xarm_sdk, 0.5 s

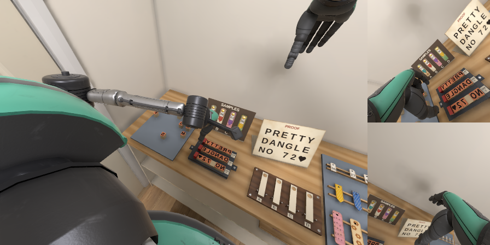R 552 52 1225, 0 0 -100, 100 0 0, 96, tips 15 -12 123, 21 106 124, 4 106 125, -13 107 122, -28 104 102. L 387 190 965, -1 10 -100, -100 -10 0, 40, tips 15 -9 124, 15 -84 126, 7 -43 74, -10 -40 66, -21 -39 60. Base. Head 37 46. Camera 84 49 1388, 52 42 -74, 60 -80 -3
right.set_servo_cartesian([552.4, 52.1, 1224.6, -179.9, 0.0, 90.1])
right.set_gripper_position(850)
right.move_thumb(15.0, -12.0, 123.1)
right.move_index(21.1, 105.6, 124.2)
right.move_middle(4.0, 106.3, 125.3)
right.move_ring(-12.5, 106.7, 121.6)
right.move_little(-28.1, 104.4, 102.2)
left.set_servo_cartesian([387.4, 189.9, 965.1, -179.8, 5.6, -84.4])
left.set_gripper_position(351)
left.move_thumb(14.8, -9.3, 124.5)
left.move_index(15.4, -84.4, 125.7)
left.move_middle(6.6, -43.4, 74.1)
left.move_ring(-9.9, -40.2, 65.8)
left.move_little(-21.5, -38.8, 59.8)
base.move(0.0, 0.0, 0.0)
head.move(37.2, 45.9)

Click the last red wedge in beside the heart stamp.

right.set_servo_cartesian([552.3, 51.8, 1224.7, -179.9, 0.0, 90.1])
left.set_servo_cartesian([396.6, 187.7, 986.4, -179.7, -0.3, -84.5])
left.set_gripper_position(350)
left.move_thumb(14.9, -9.2, 124.5)
left.move_index(15.4, -84.6, 125.7)
left.move_middle(6.6, -43.5, 73.6)
left.move_ring(-9.9, -40.3, 65.5)
left.move_little(-20.9, -38.9, 59.1)
base.move(0.2, 0.0, 0.0)
